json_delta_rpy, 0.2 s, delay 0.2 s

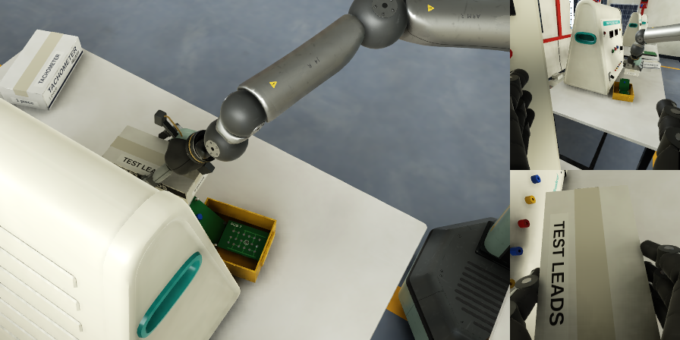R 528 -833 864, 7 -70 -72, -99 -11 1, 94, tips 0 -59 145, 23 53 147, 0 53 147, -23 53 147. L 504 19 1113, 37 -93 -7, -93 -37 -2, 126, tips 0 76 145, 23 -74 147, 0 -74 147, -23 -74 147. Camera 987 -334 1755, -50 -29 -81, -54 84 3

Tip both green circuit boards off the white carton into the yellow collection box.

{"right": {"position": {"x": 2.1, "y": -9.8, "z": -17.3}, "grip": 0.63}}
